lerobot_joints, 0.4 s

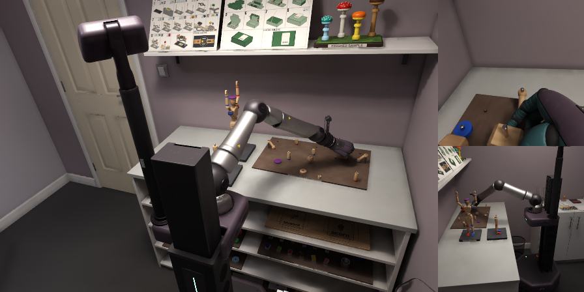R joints 12 68 -34 64 -12 10 110, 707 -422 59, 64 -10 -77, -14 -99 0, 16, tips 15 25 124, 15 66 125, 6 45 63, -10 41 57, -22 41 51. Torso joints 644. Base. Camera -644 -398 859, 77 39 -50, 39 -91 -10
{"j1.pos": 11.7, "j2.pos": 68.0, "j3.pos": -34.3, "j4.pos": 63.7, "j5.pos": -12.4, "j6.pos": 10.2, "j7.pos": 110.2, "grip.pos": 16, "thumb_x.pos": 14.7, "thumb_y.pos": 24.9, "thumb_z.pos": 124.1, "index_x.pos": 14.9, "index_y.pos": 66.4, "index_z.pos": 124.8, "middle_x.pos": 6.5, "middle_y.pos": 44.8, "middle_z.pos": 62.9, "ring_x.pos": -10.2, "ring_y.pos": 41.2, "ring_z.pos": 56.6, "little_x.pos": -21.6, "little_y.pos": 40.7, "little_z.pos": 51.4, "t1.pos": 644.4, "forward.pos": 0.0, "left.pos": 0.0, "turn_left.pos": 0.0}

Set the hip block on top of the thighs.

{"j1.pos": 7.1, "j2.pos": 50.4, "j3.pos": -30.7, "j4.pos": 88.3, "j5.pos": -18.4, "j6.pos": -3.4, "j7.pos": 101.0, "grip.pos": 0, "thumb_x.pos": 16.0, "thumb_y.pos": 41.5, "thumb_z.pos": 120.0, "index_x.pos": 17.3, "index_y.pos": 51.4, "index_z.pos": 120.3, "middle_x.pos": 6.5, "middle_y.pos": 44.6, "middle_z.pos": 63.3, "ring_x.pos": -10.2, "ring_y.pos": 43.2, "ring_z.pos": 55.6, "little_x.pos": -21.6, "little_y.pos": 41.7, "little_z.pos": 50.4, "t1.pos": 644.4, "forward.pos": -0.1, "left.pos": 0.1, "turn_left.pos": 0.0}
